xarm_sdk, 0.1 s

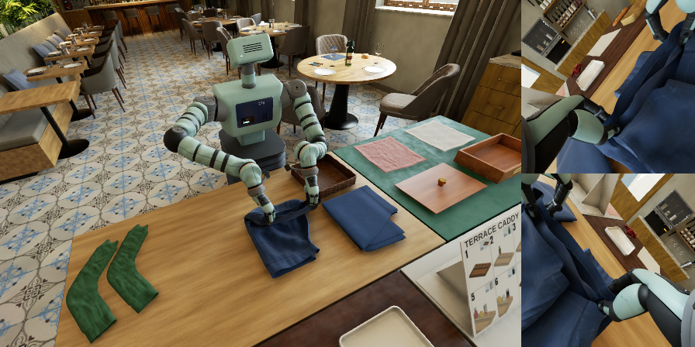R 596 -140 116, -4 -1 -100, 98 20 -4, 0, tips 14 36 103, 18 48 105, 5 48 105. L 585 46 118, -4 0 -100, -100 9 4, 0, tips 19 -38 103, 18 -47 105, 6 -43 104. Base. Camera 1212 -355 853, -75 24 -62, 36 93 -6
right.set_servo_cartesian([596.2, -140.3, 116.0, -177.6, -0.1, 101.4])
right.set_gripper_position(0)
right.move_thumb(14.2, 36.4, 102.5)
right.move_index(17.9, 48.1, 105.2)
right.move_middle(5.0, 47.6, 105.0)
left.set_servo_cartesian([585.3, 45.9, 117.8, 177.5, 0.0, -95.2])
left.set_gripper_position(0)
left.move_thumb(19.3, -38.0, 102.7)
left.move_index(17.7, -47.4, 105.1)
left.move_middle(5.7, -43.2, 103.6)
base.move(0.0, 0.0, 0.0)

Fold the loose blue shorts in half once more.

right.set_servo_cartesian([592.7, -140.2, 118.3, -177.6, 0.0, 101.4])
right.move_thumb(17.8, 66.6, 83.4)
right.move_index(16.6, 24.7, 93.0)
right.move_middle(3.9, 36.2, 99.3)
left.set_servo_cartesian([581.8, 46.3, 120.1, 177.7, 0.0, -95.1])
left.move_thumb(17.8, -67.7, 83.0)
left.move_index(16.5, -24.2, 92.6)
left.move_middle(4.1, -34.5, 98.2)
base.move(-0.9, -0.1, 0.0)
